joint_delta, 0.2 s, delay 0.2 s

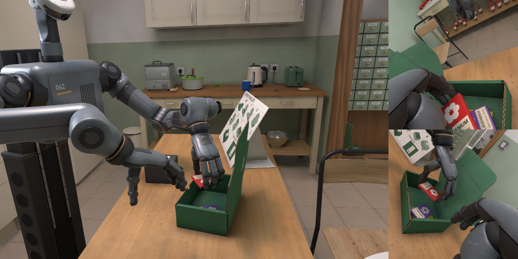R joints 29 87 -31 125 94 -43 -10, 529 -214 189, 8 11 -99, 62 78 13, 94, tips 17 -9 123, 29 101 125, 6 102 125, -18 102 121. L joints 38 25 -25 91 -134 77 171, 572 -2 124, -2 1 -100, -70 72 2, 69, tips 16 -5 124, 28 -91 125, 6 -91 125, -16 -88 121. Torso joints 654. Base. Camera 834 -728 522, -35 89 -30, 93 36 -3

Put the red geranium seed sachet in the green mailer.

R500500500499502500498501t500499500i500500500m500500500r500500500 L485460466413471409464485t500494500i500503500m500503500r500501500 B500500500
